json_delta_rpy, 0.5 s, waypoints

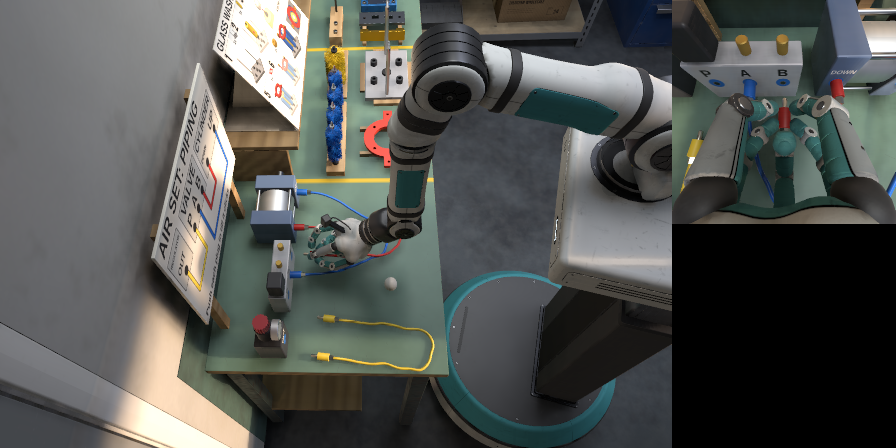R 617 133 65, 74 19 -65, -36 -70 -62, 24, tips 0 -24 147, 23 -7 147, 8 13 148, 13 -17 93, -13 -4 148. Base. Camera 355 636 1150, 20 -47 -86, -96 -29 -6

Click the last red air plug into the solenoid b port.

{"arm": {"position": {"x": 3.8, "y": 1.2, "z": -7.1}, "rotation": {"roll": -0.1, "pitch": -0.1, "yaw": 0.1}, "grip": 0.06, "thumb": {"thumb_x": 0.0, "thumb_y": 0.3, "thumb_z": 0.0}, "index": {"index_x": 0.1, "index_y": 0.0, "index_z": 0.0}, "middle": {"middle_x": -10.8, "middle_y": -9.1, "middle_z": -7.6}, "ring": {"ring_x": -0.1, "ring_y": 0.1, "ring_z": 0.0}, "little": {"little_x": 11.4, "little_y": 7.4, "little_z": -7.3}}, "base": {"forward": 0.1, "left": 0.1, "turn_left": 0.0}}
